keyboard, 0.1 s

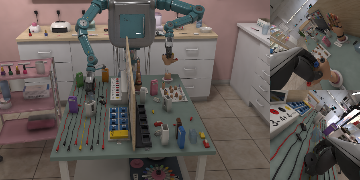R -307 900 1761, 0 100 0, -21 0 -98, 59, tips 15 10 124, 21 83 125, 4 84 125. L 247 719 1989, 0 100 0, -6 0 100, 24, tips 16 -25 124, 21 -65 126, 4 -64 125. Base. Camera 921, 0 45 89, 100 0 0

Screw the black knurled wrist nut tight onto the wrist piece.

R> f1 L> x14
